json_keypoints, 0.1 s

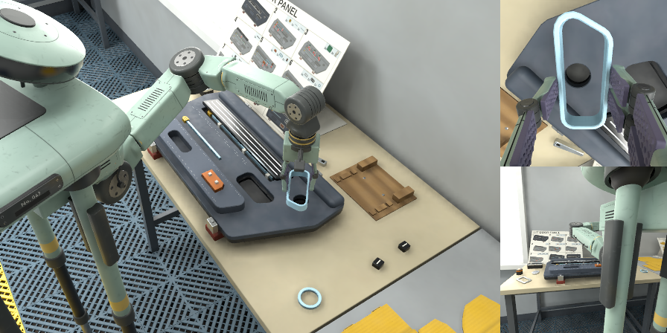R 564 -340 959, 1 -1 -100, -50 86 -1, 53. Base. Camera -243 -817 1903, 57 45 -69, 62 -79 0
{"arm": {"points": [562.6, -338.8, 1079.0, 582.3, -370.9, 959.4, 545.8, -308.2, 958.6]}, "base": [0.0, 0.0, 0.000]}

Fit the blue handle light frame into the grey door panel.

{"arm": {"points": [556.8, -282.3, 1077.9, 580.4, -302.9, 957.8, 533.0, -261.1, 957.9]}, "base": [0.1, -0.1, 0.000]}
